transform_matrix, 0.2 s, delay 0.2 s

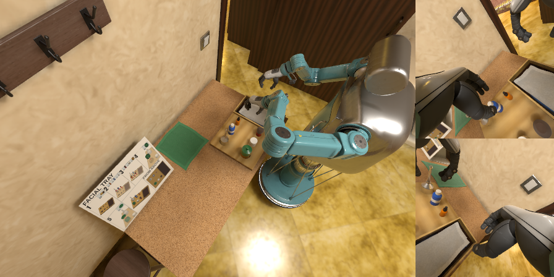R 460 -94 263, 0 0 -100, 98 21 0, 40, tips 15 20 124, 21 74 125, 4 74 126. L 461 101 263, 0 0 -100, -98 20 0, 40, tips 15 -19 124, 21 -74 126, 4 -74 125. Base. Camera 356 825 1223, 22 -41 -89, -87 -49 1
right matrix: -0.212 0.977 0.001 0.460 0.977 0.212 0.004 -0.094 0.003 0.002 -1.000 0.263; gripper: 0.040; thumb: 0.015 0.020 0.124; index: 0.021 0.074 0.125; middle: 0.004 0.074 0.126
left matrix: -0.203 -0.979 -0.001 0.461 -0.979 0.203 0.001 0.101 -0.001 0.001 -1.000 0.263; gripper: 0.040; thumb: 0.015 -0.019 0.124; index: 0.021 -0.074 0.126; middle: 0.004 -0.074 0.125
base: 0.000 0.000 0.000

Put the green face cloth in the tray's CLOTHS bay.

right matrix: -0.212 0.977 0.001 0.460 0.977 0.212 0.003 -0.093 0.002 0.001 -1.000 0.263
left matrix: -0.203 -0.979 -0.002 0.461 -0.979 0.203 0.000 0.102 0.001 0.001 -1.000 0.262; thumb: 0.015 -0.019 0.125
base: 0.047 0.111 -0.008
